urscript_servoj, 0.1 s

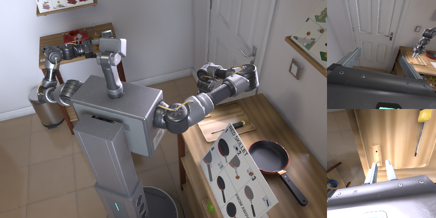R joints 98 40 -114 116 -70 -5 29, 465 -276 942, 4 0 -100, -69 -72 -2, 24. L joints 21 54 28 125 -70 11 -102, 495 349 1241, 68 -72 -15, -74 -67 -11, 110. Torso joints 792. Base. Camera -673 -568 2162, 63 31 -71, 38 -92 -7
servoj([1.7072, 0.6981, -1.9854, 2.0327, -1.2229, -0.0833, 0.5004]) # right
rq_move(199) # right
servoj([0.3645, 0.9384, 0.4827, 2.1858, -1.2135, 0.1941, -1.7872]) # left
rq_move(0) # left
set_torso([0.792])
set_base([0.000, 0.000, 0.0000])

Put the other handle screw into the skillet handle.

servoj([1.6567, 0.6318, -1.9833, 1.9690, -1.2039, -0.0735, 0.4491]) # right
servoj([0.3646, 0.9383, 0.4830, 2.1871, -1.2133, 0.1945, -1.7865]) # left
set_base([0.000, 0.000, 0.0004])
